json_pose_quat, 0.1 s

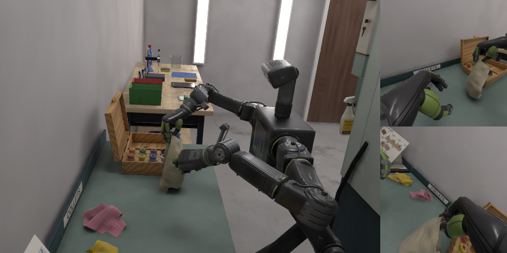R 468 -26 241, 14 20 -97, 91 35 21, 0, tips 14 38 125, 25 48 125, 6 50 125, -10 43 56, -22 42 51. L 395 199 236, -1 -61 -79, -97 18 -13, 40, tips 15 -19 125, 24 -74 125, 6 -75 125, -10 -40 66, -22 -39 59. Base. Camera 484 1286 792, -7 -93 -35, -100 5 7
{"right": {"position": [0.468, -0.026, 0.241], "rotation": [0.003, 0.557, 0.822, 0.123], "gripper": 0.000, "thumb": [0.014, 0.038, 0.125], "index": [0.025, 0.048, 0.125], "middle": [0.006, 0.050, 0.125], "ring": [-0.010, 0.043, 0.056], "little": [-0.022, 0.042, 0.051]}, "left": {"position": [0.395, 0.199, 0.236], "rotation": [0.203, 0.589, -0.741, 0.249], "gripper": 0.040, "thumb": [0.015, -0.019, 0.125], "index": [0.024, -0.074, 0.125], "middle": [0.006, -0.075, 0.125], "ring": [-0.010, -0.040, 0.066], "little": [-0.022, -0.039, 0.059]}, "base": [0.000, 0.000, 0.000]}

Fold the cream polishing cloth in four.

{"right": {"position": [0.472, -0.007, 0.223], "rotation": [0.002, 0.548, 0.828, 0.123], "thumb": [0.019, 0.072, 0.108], "index": [0.018, 0.032, 0.117], "middle": [0.005, 0.034, 0.116], "ring": [-0.010, 0.043, 0.055], "little": [-0.021, 0.042, 0.051]}, "left": {"position": [0.395, 0.212, 0.221], "rotation": [0.188, 0.589, -0.748, 0.240], "gripper": 0.041, "middle": [0.006, -0.074, 0.126], "little": [-0.021, -0.040, 0.058]}}
